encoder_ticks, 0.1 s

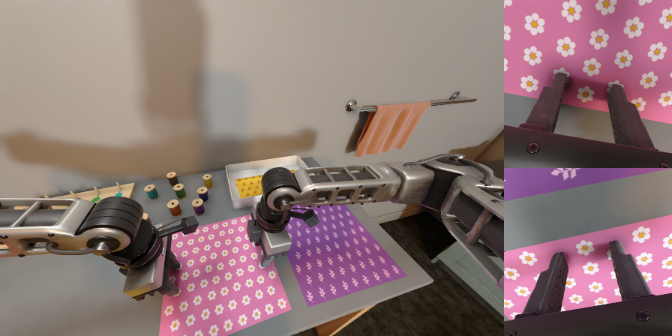R joints 76 35 -90 121 -103 82 -12, 331 -65 14, -2 12 -99, -99 -14 0, 42. L joints 92 50 -111 134 -103 68 3, 301 140 14, 2 -12 -99, -99 -15 0, 42. Torso joints 342. Base. Camera 125 -12 430, 79 -11 -60, -14 -99 0
2909,2446,1019,3426,876,2978,1911,42,3100,2622,788,3574,881,2827,2087,42,342,0,0,2048

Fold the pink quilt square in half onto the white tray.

2907,2443,1017,3423,872,2976,1911,36,3096,2622,785,3573,875,2825,2088,36,341,0,0,2048
